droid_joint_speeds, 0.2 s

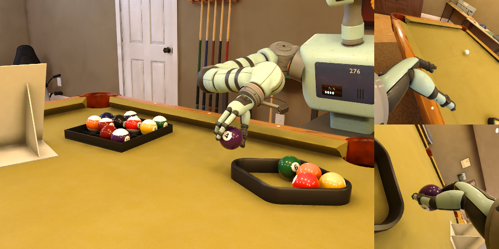R joints 88 43 -58 103 58 -111 95, 663 -99 103, 36 -29 -89, 93 12 34, 25, tips 58 25 96, 17 73 105, 3 52 105. L joints -39 43 112 141 135 -104 139, 244 473 272, 80 -38 -47, -22 -91 35, 81, tips 13 10 103, 18 -89 104, 3 -89 105. Torso joints 110. Base. Camera 1389 412 379, -73 -63 -27, -66 75 0

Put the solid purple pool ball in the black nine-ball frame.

[0.21, -0.25, -0.21, -0.25, -0.28, 0.60, -0.68, 0.88, 0.000, 0.000, 0.000, 0.000, 0.000, 0.000, 0.000, 0.000, 0.000, 0.00, 0.00, -0.01, 0.00, -0.01, 0.00, 0.00, 0.00, 0.000, 0.000, 0.000, 0.000, 0.000, 0.000, 0.000, 0.000, 0.000, 0.001, 0.000, 0.000, 0.00]
